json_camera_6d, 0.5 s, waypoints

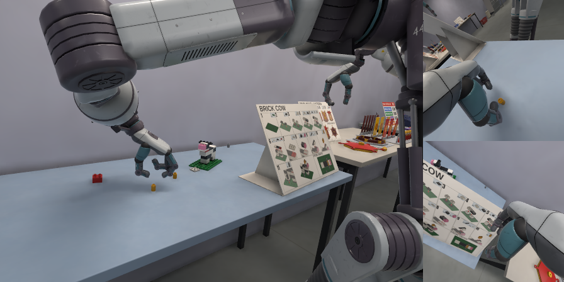R 575 -182 1178, 6 99 8, -65 -2 76, 45, tips 21 26 153, 30 90 155, 5 91 154. L -191 123 886, -8 97 25, -98 -3 -19, 22, tips 24 -29 133, 25 -88 135, 8 -55 93. Base. Camera 394, 9 -97 -24
{"right": {"position": [0.575, -0.182, 1.178], "rotation": [-0.755, 0.100, -0.648, -0.652, -0.023, 0.758], "gripper": 0.045, "thumb": [0.021, 0.026, 0.153], "index": [0.030, 0.090, 0.155], "middle": [0.005, 0.091, 0.154]}, "left": {"position": [-0.191, 0.123, 0.886], "rotation": [0.173, 0.255, -0.951, -0.982, -0.032, -0.187], "gripper": 0.022, "thumb": [0.024, -0.029, 0.133], "index": [0.025, -0.088, 0.135], "middle": [0.008, -0.055, 0.093]}, "base": [0.000, 0.000, 0.000]}

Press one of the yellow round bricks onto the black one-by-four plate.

{"right": {"position": [0.575, -0.181, 1.177], "rotation": [-0.755, 0.100, -0.648, -0.652, -0.022, 0.758], "gripper": 0.045, "thumb": [0.021, 0.026, 0.153], "index": [0.030, 0.090, 0.155], "middle": [0.006, 0.091, 0.154]}, "left": {"position": [-0.200, 0.156, 0.888], "rotation": [0.172, 0.253, -0.952, -0.982, -0.034, -0.187], "gripper": 0.014, "thumb": [0.024, -0.033, 0.133], "index": [0.026, -0.082, 0.135], "middle": [0.008, -0.055, 0.093]}, "base": [0.000, 0.000, 0.000]}
